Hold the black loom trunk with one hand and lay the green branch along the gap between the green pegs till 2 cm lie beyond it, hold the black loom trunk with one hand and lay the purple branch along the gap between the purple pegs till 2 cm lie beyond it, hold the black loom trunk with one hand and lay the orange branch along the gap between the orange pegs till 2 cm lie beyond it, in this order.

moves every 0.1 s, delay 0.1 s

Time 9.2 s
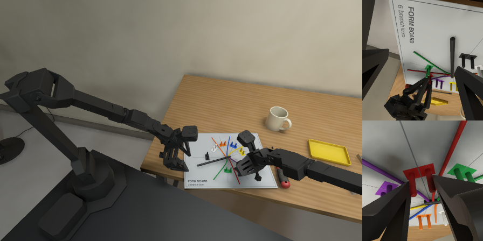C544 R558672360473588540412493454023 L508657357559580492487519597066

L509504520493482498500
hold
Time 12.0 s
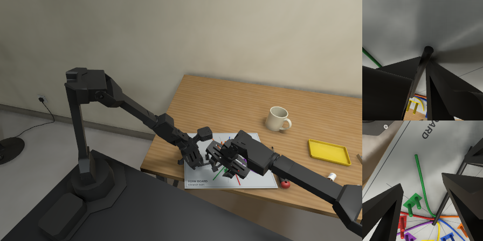C544 R535661349486598517427478565040 L521673366557582500461527588007

R494493504502501502485
R493499505503502502479
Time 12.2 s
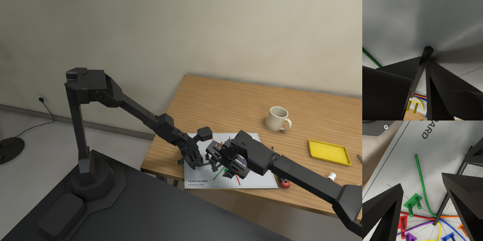C544 R535661349486598517427478565040 L521673366557582500461527588007

R492509506503503502500
R491516507503503502476
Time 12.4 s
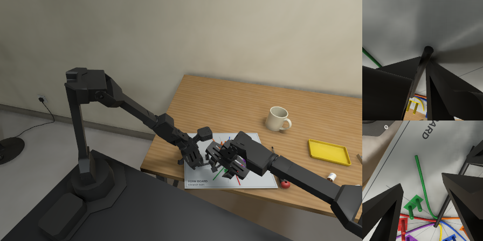C544 R535664349487598518428478566040 L521673366557582500461527588007

R492521505502502501500
R495522503
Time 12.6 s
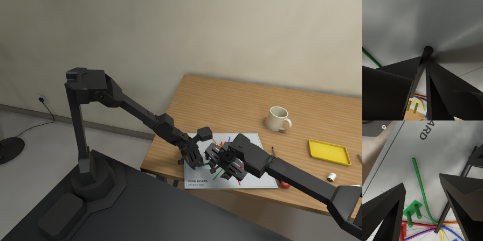C544 R534668350487598518429478567016 L521673366557582500461527588007

R496515503502501501500
R497508502
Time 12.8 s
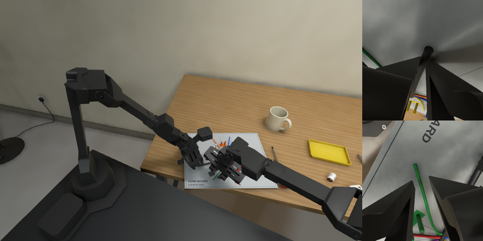C544 R534672350487597518430478567016 L521673366557582500461527588007

R498502501
hold
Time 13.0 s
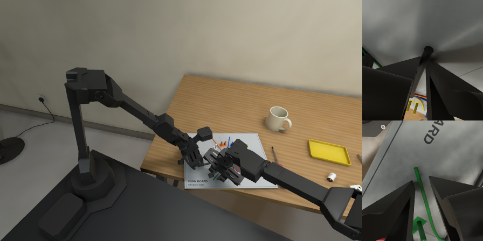C544 R534674351487597519430478568016 L521673366557582500461527588007

R498497500
hold
R498497500501500500484
hold
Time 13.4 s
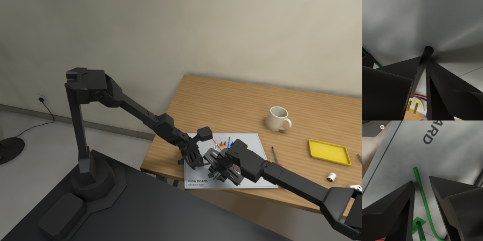C544 R534674351487597519430477568016 L521673366557583500461527588007

hold
hold
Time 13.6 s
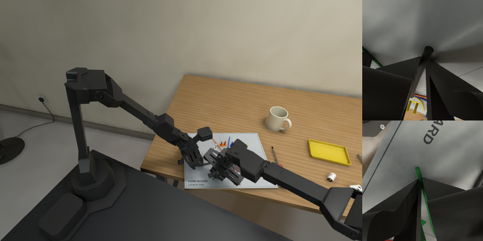C544 R534674351487597519430478568003 L521673366557582500461527588007

R498494500
R497480503500500503500
R497464507500499506500
R499451510498496508500
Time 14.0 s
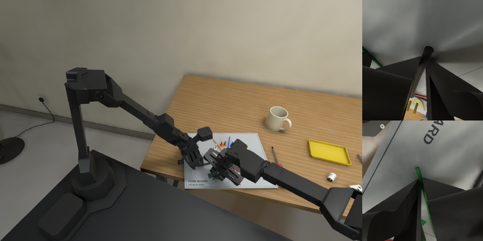C544 R534674350487598518430478568003 L521673366557582500461527588007

R503440515498492510500
R512440513498486510500
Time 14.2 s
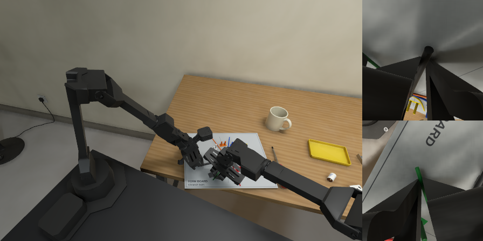C544 R534671350485598514428479567003 L521673366557582500461527588007

R519446508499479508500
R523455503502472507500
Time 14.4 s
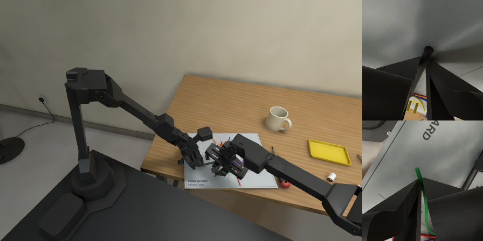C544 R535667351482598510425480563003 L521673366557582500461527588007

R523465498503468505500
R519474496504470504500
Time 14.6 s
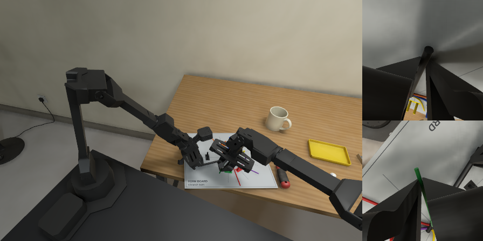C544 R540662351477597505415478548003 L521673366557582500461527588007

R514478496504477503500
R508479498504486503500
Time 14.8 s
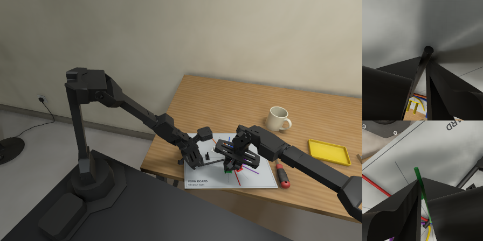C544 R543662350476597501408477532003 L521673366557582500461527588007

hold
hold
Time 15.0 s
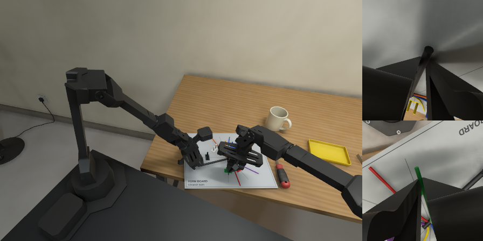C544 R545662349476597499406477525003 L521673366557582500461527588007

R500477504
hold
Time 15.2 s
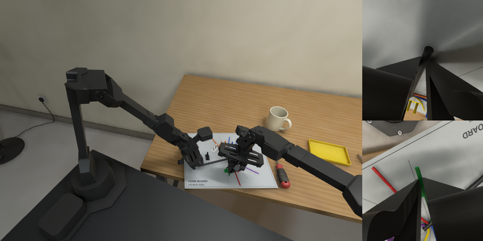C544 R545662349476597498406477524003 L522673366557582500461527588007

R500478505
R500480505506500503500
R499486501508500502500
R497493498510499502500
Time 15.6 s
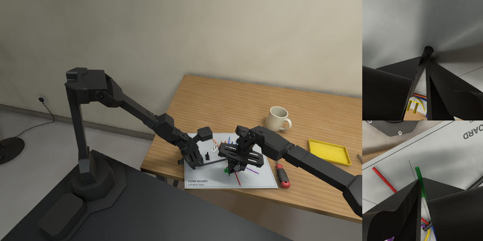C544 R545663349476597499406477524003 L522673366557582500461527588007

R496501495511499501500
R493507493512499501500
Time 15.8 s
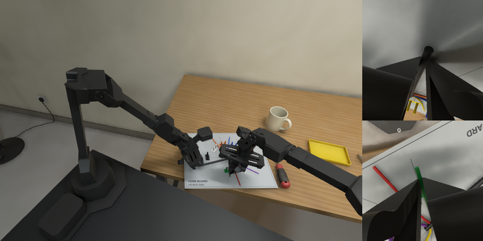C544 R546665349476597503406477524003 L522673366557582500461527588007

R493506495511500501500
R493501498510501501500
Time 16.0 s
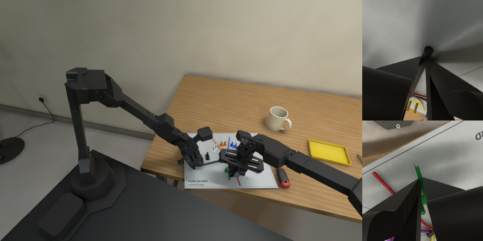C544 R545669347477597506405477522003 L522673366557582500461527588007

R495492501
R495485503506500502512
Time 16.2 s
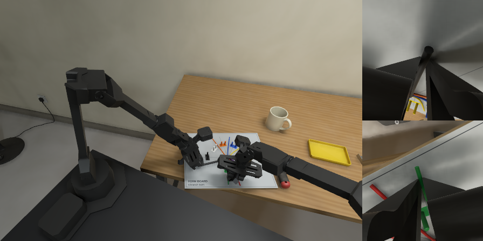C544 R545672346478597509405477522003 L522673366557582500461527588007

hold
hold
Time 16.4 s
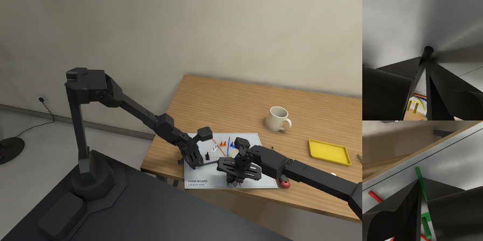C544 R545674346478597511405477521015 L522673366557582500461527588007

hold
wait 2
R495471504504500503504
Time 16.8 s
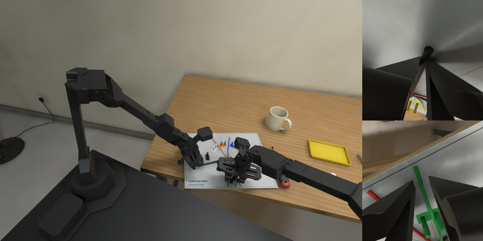C544 R545674346479597511405477521015 L522673366557582500461527588007

R495462506504499503510
R500449507505496503500
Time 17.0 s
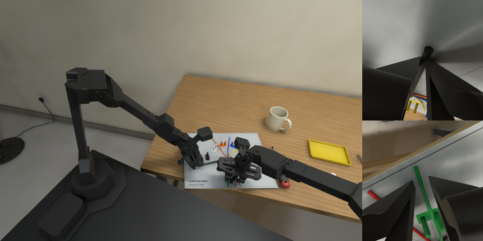C544 R545673346479597511405477521025 L522673366557582500461527588007

R507440511508492502507
R516440514512482502500
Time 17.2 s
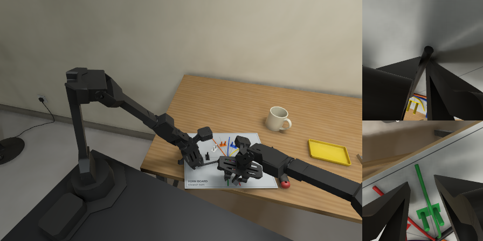C544 R546668345479597510404477517032 L522673366557582500461527588007

R526447517515474501506
R536458516517467499500
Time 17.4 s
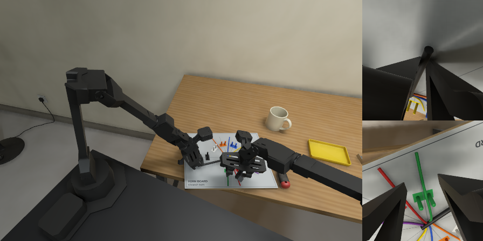C544 R548662347477597513403477502038 L522673366557582500461527588007

R540468515517463498500
R542473515518461497500
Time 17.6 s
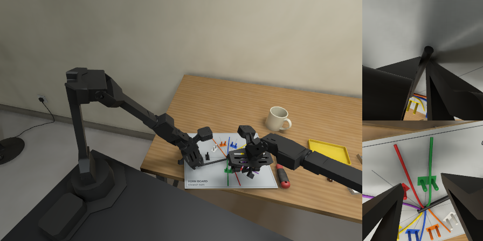C544 R555659349477596515404480480038 L522673366557582500461527588007

R542477516519461497500
R541481516520462497500
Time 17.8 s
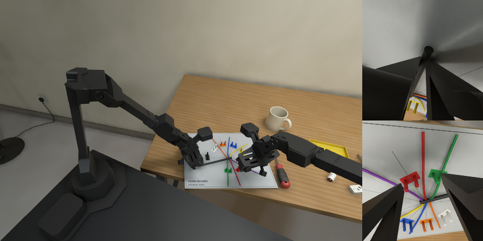C544 R561658351475595517411485457038 L522673366557582500461527588007

R539484515519464497503
R533487514517470497500
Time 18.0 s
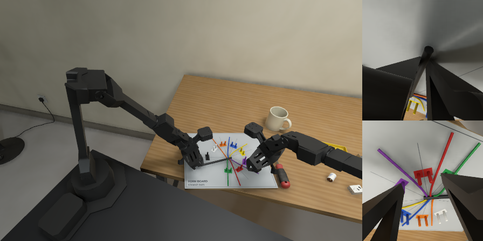C544 R568659353474594520422492437040 L522673366557582500461527588007

R525488512514477498500
R515487509510487499500
